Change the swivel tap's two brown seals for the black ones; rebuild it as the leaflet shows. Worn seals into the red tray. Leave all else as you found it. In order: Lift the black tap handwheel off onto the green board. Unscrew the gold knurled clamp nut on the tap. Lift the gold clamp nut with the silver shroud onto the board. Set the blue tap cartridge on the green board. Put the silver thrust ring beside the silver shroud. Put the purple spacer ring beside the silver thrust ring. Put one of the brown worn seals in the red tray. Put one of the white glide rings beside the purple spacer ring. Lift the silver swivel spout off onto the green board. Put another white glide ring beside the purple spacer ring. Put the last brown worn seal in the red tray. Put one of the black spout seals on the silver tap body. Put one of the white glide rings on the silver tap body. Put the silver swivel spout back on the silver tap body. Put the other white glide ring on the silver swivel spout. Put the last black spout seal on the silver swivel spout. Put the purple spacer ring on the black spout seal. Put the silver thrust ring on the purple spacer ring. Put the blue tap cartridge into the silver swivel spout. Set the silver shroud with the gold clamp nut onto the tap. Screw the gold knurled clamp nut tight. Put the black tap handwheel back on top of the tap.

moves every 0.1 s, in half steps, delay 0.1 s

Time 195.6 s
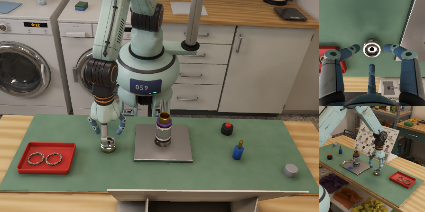C538 R466675424500600500587500451064t500460646i535520647m465520647e484550482

hold
R500500500
R500502500
R500508500
R500518500
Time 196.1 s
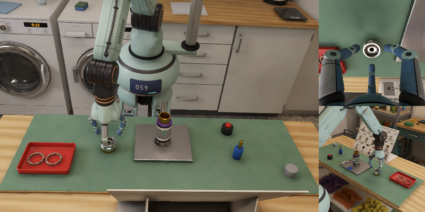C538 R467676424500600500587501451064t500460646i535520647m465520647e484550482

R500524500
R500524500
R500520500
R500516500
